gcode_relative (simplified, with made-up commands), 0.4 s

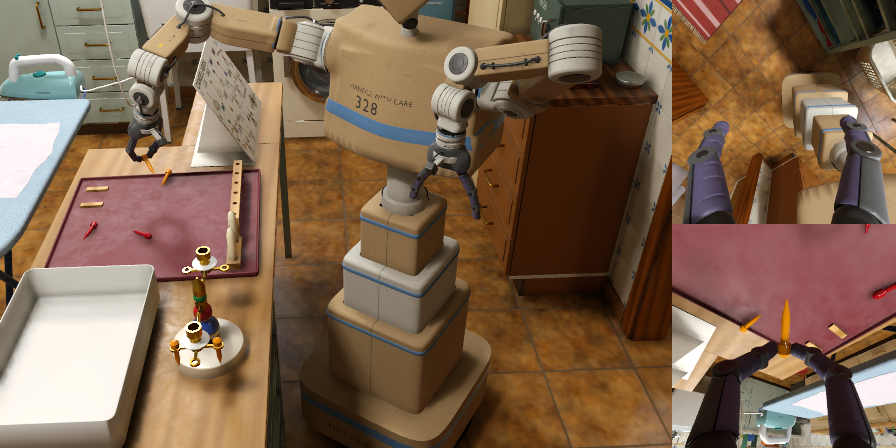R 351 -600 949, -10 -36 -93, 96 -28 1, 12, tips 0 -14 146, 0 14 146. L 261 227 1040, 0 0 -100, 0 -100 0, 126, tips 0 75 146, 0 -74 147. Base. Camera 1444 734 1894, -68 -45 -58, -55 84 -1

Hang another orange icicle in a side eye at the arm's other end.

T1 G91 G1 X3.5 Y5.6 Z4.2 A-2.6 B0.8 C1.7 S0.0
T2 G91 G1 X-0.1 Y-0.4 Z0.1
